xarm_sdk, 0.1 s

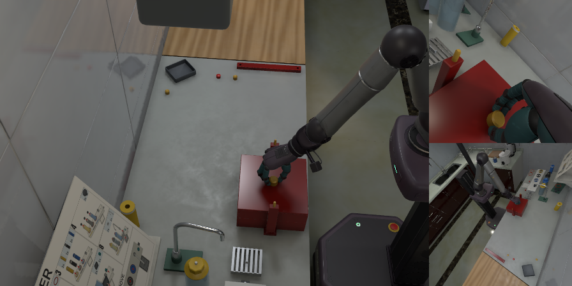R 508 90 119, 3 -1 -100, 98 20 3, 22, tips 16 26 124, 25 62 126, 7 63 125, -10 43 56, -22 42 51. Base. Camera 595 1008 1363, 7 -64 -76, -99 -10 0
arm.set_servo_cartesian([508.3, 90.4, 119.3, 178.5, 0.7, 101.5])
arm.set_gripper_position(194)
arm.move_thumb(15.9, 25.6, 124.5)
arm.move_index(24.7, 62.4, 126.3)
arm.move_middle(6.7, 62.5, 125.4)
arm.move_ring(-10.3, 42.9, 56.1)
arm.move_little(-21.9, 41.8, 50.8)
base.move(0.0, 0.0, 0.0)

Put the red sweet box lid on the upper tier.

arm.set_servo_cartesian([508.2, 90.3, 119.6, 178.5, 0.7, 101.5])
arm.set_gripper_position(245)
arm.move_thumb(15.9, 21.6, 124.5)
arm.move_index(24.7, 66.4, 126.3)
arm.move_middle(6.7, 66.5, 125.4)
arm.move_ring(-10.6, 42.4, 55.7)
arm.move_little(-21.4, 41.5, 51.3)
